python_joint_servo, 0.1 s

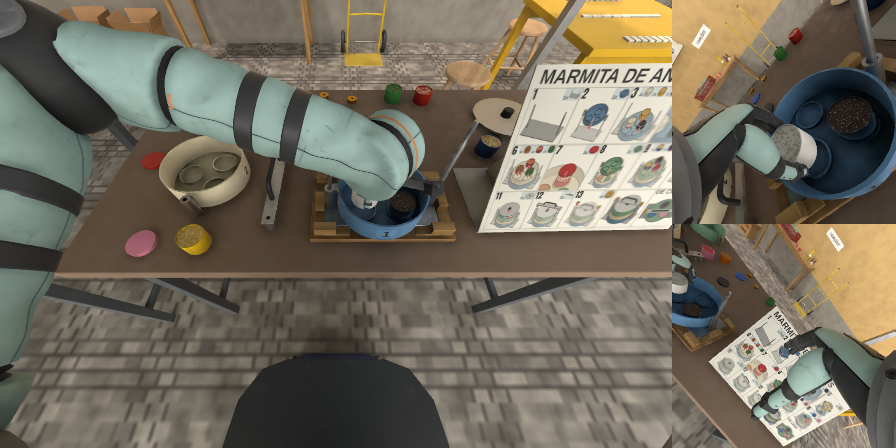R joints 70 140 -34 111 155 -78 23, 400 -411 337, -1 0 -100, 99 17 -1, 81, tips 13 -10 103, 18 89 104, 3 90 105. L joints 119 32 -89 108 95 -99 138, 497 -59 93, 0 0 -100, -100 -1 0, 48, tips 13 -7 105, 17 -68 105, 4 -67 105. Torso joints 130. Base. Head 0 43. Camera 219 -2 437, 51 0 -86, 0 -100 0
right.servo_j([1.230, 2.441, -0.597, 1.941, 2.712, -1.363, 0.397])
right.gripper.move(0.081)
right.move_thumb(0.013, -0.010, 0.103)
right.move_index(0.018, 0.089, 0.104)
right.move_middle(0.003, 0.090, 0.105)
left.servo_j([2.081, 0.550, -1.547, 1.885, 1.655, -1.735, 2.406])
left.gripper.move(0.048)
left.move_thumb(0.013, -0.007, 0.105)
left.move_index(0.017, -0.068, 0.105)
left.move_middle(0.004, -0.067, 0.105)
torso.move(0.130)
base.move(0.000, 0.000, 0.000)
head.move(0.000, 0.750)

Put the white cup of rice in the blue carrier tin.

left.servo_j([2.072, 0.550, -1.552, 1.887, 1.642, -1.732, 2.410])
left.gripper.move(0.033)
left.move_thumb(0.013, -0.019, 0.104)
left.move_index(0.017, -0.059, 0.104)
left.move_middle(0.004, -0.064, 0.104)
